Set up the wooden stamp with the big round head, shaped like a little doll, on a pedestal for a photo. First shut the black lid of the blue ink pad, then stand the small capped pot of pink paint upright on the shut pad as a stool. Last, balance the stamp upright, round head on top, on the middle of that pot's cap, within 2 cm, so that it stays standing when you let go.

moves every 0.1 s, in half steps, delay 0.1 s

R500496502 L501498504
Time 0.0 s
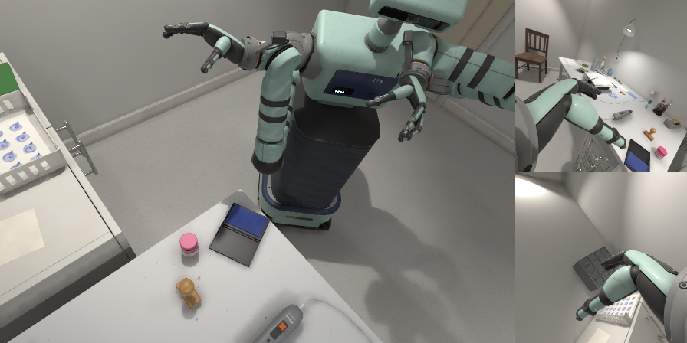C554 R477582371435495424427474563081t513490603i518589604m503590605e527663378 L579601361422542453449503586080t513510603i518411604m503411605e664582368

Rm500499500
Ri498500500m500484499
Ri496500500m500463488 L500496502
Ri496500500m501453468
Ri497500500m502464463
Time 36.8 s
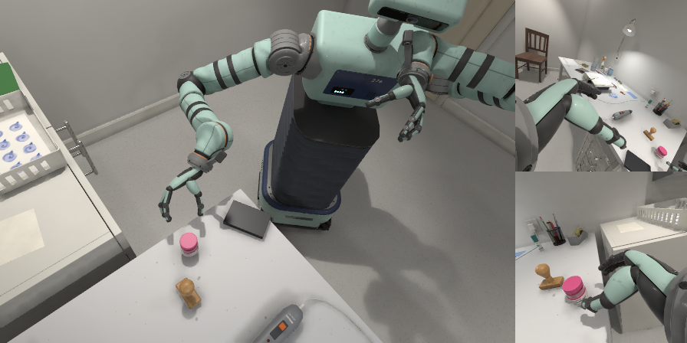C554 R477664330521557421403500474060t513503604i518576606m503575605e467658439 L579601361422542453449503586080t513510603i518411604m503411605e665582368

R514520461
R512518465
R511518470e515510467
R510516472e513508471
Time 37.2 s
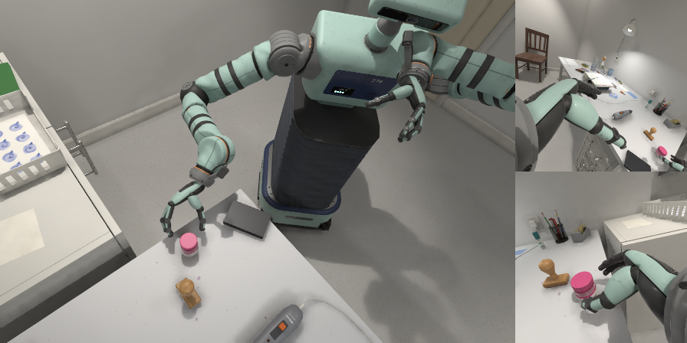C554 R479669321521557420403500474060t513503604i518576606m503575605e470662431 L579601361422542453449502586080t513510603i518411604m503411605e665582368

R508514476e514510473
R509512480
hold
R502498500
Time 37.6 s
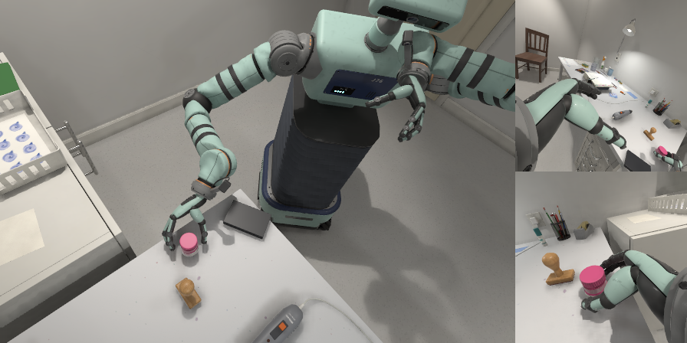C554 R480673315521557420403500474060t513503604i518576606m503575605e473664426 L579601361422542453449503586080t513510603i518411604m503411605e665582368

hold
Rt500507500i500495500m500494500
R502496502t500513500i500490500m500489500
Rt500513500i500489500m500488500
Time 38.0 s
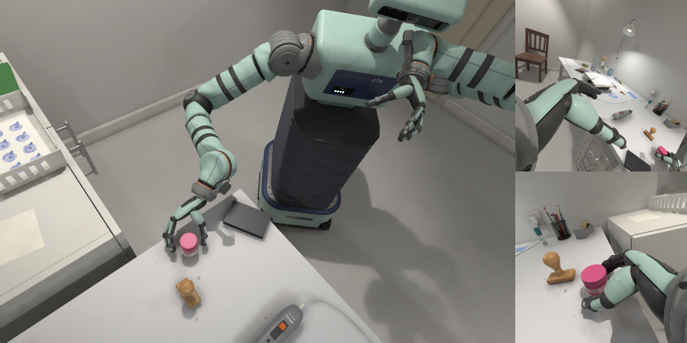C554 R480673315521556420403500474054t513506604i518573606m503573605e473664426 L579601361422542453449503586080t513510603i518411604m503411605e665582368

Rt500511500i500489500m500489500
Rt500503500i500495500m500495500
Rt500498500i500497500m500499500
Rt501514497i500492498m500494498
Rt503530491i499481494m500489496
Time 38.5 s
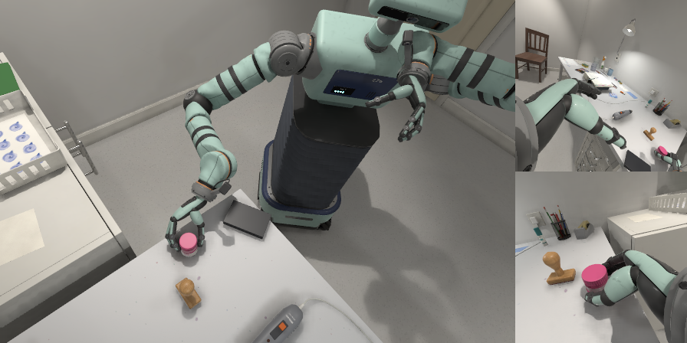C554 R480673315521557420403500474038t513513605i518562606m503564606e473664426 L579601361422542453449503586080t513510603i518411604m503411605e665582368

Rt504540484i499475491m501486495
Rm501486495
Rt504539484i500475491m501484495
Rt502532488i500479493m500486496
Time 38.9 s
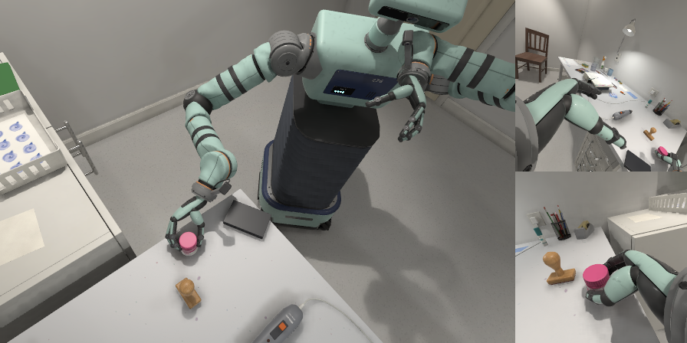C554 R481673315521556420403500474032t513517604i517560605m504563605e473664426 L579601361422542453449503586080t513510603i518411604m503411605e665582368

Rt501525493i499484496m500489498
Rt501521495i498488497m500491498
Rt500518496i499490498m500492498
R502486502t500514497i500492498m500493498
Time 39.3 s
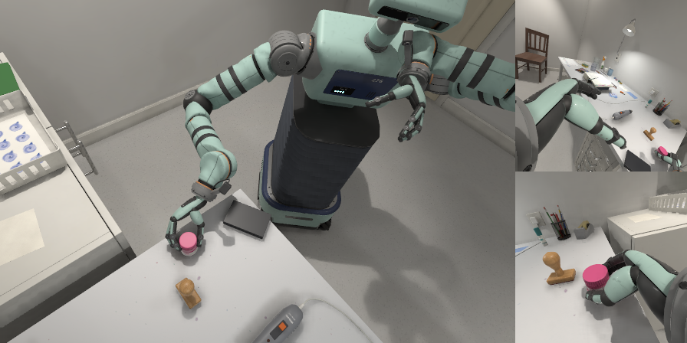C554 R480673315521556420403500474033t513516604i517560605m503563606e473664426 L579601361422542453449503586080t513510603i518411604m503411605e665582368

R502470502t500513497
R512452508
R530440521500498500500t501518496i500490498m501492498e493486493
R554446534500494500500t502525493i500486496m501490497e495492497
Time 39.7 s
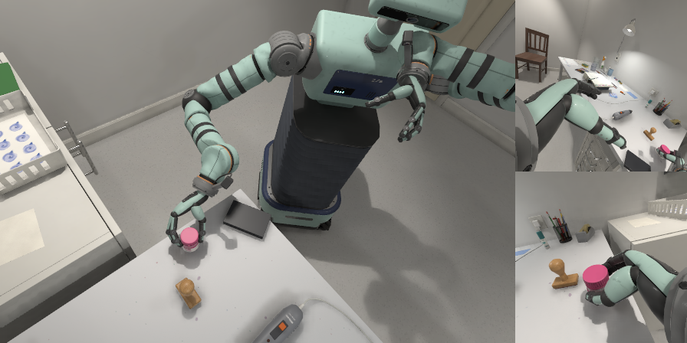C554 R482667316521557420403500474034t513515604i518560605m503563605e472663425 L579601361422542453449503586080t513510603i518411604m503411605e665582368

R572466545500492502500t502530491i499483495m501488497e505508503
R582482551500492500500t503533489i499481494m500487496e515524506
R584490555500492500500t503532489e533550503
R584494553500490500500t503530490i499482495e549566500
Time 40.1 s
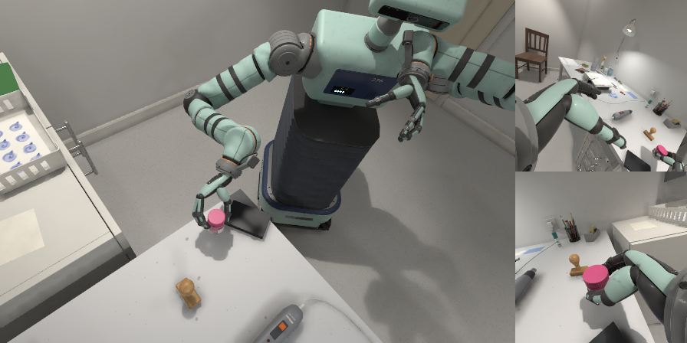C554 R498660326525557421405500469032t512517604i518559605m503563606e473664426 L579601361422542453449503586080t513510603i518411604m503411605e665582368

R577494546500492500500t503528491i499484495m500488496e556564497
R563502538500494500500t503525493i499486496m501489497e543544501
R545520529500494500500t502522494i500487497m501490497
R527528518t502520495i500489497m501491497
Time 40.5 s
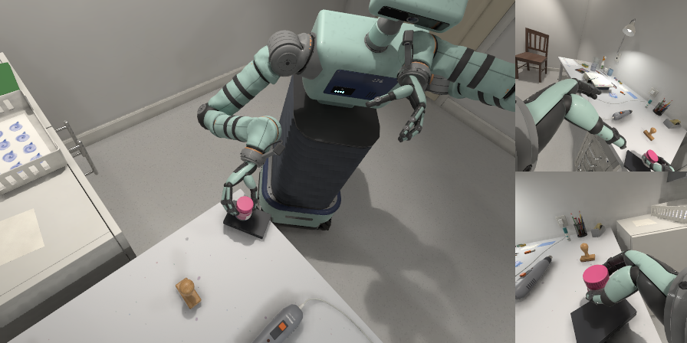C554 R513661335529556423407500464032t513516604i517559605m503563605e483676427 L579601361422542453449502586080t513510603i518411604m503411605e665582368

R513528508t502519496m500491498
R505520503t501518496i499490498m500492498
Rt501517496i499491498
R502498502t501518496
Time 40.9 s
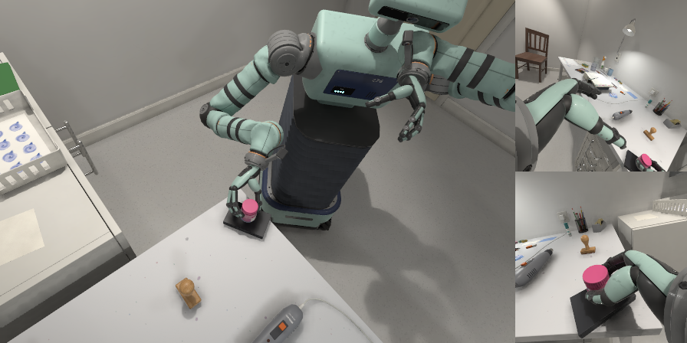C554 R515667337530557423407500463033t513516604i518559605m503563606e485679431 L579601361422542453449502586080t513510603i518411604m503411605e665582368

Rt502521495i500489497m500491498
Rt502524493i500486496m500490497
R502498502t502525493
R500502502
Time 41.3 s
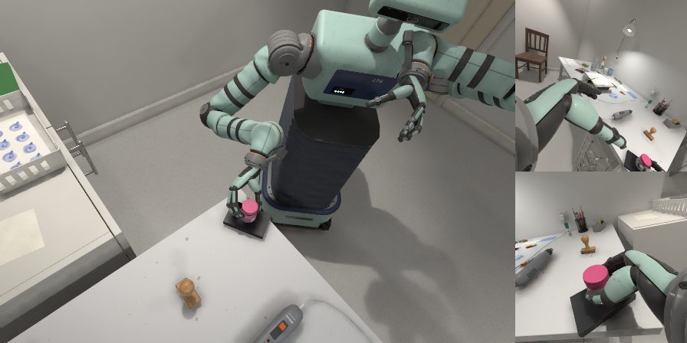C554 R515667336530557423407500463033t513516604i518559605m503563606e485679431 L579601361422542453449503586080t513510603i518411604m503411605e665582368

R500506502m501489497e507508505
R502508502e511512506
R502508502e511510506
R500508502t502523494i499487497m500490497e509508507
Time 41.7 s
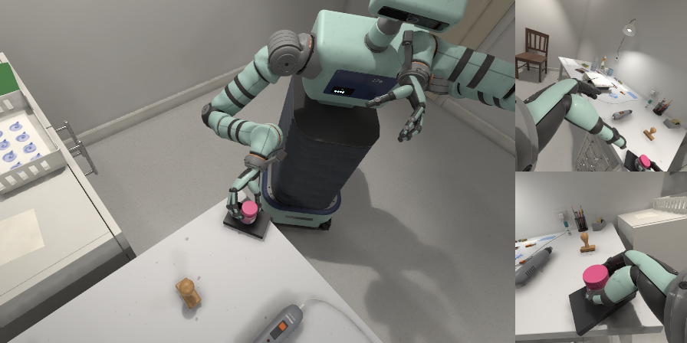C554 R515669336530556423407500463032t513516604i518559605m504563606e486680432 L579601361422542453449503586080t513510603i518411604m503411605e665582368

R502496502e499500496
hold
R500496500
hold
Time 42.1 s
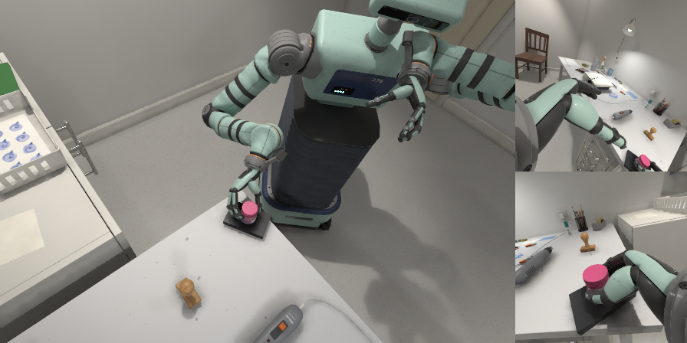C554 R515669336530556423407500463033t514516604i518560605m503563605e486681432 L579601361422542453449502586080t513510603i518411604m503411605e665583368

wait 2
Rt500519495i500489497m501492498
Rt500508499i500495499m500497499
Rt500499500i500501500m500501500
Rt500499500
Rt500499500i500502500m500502500
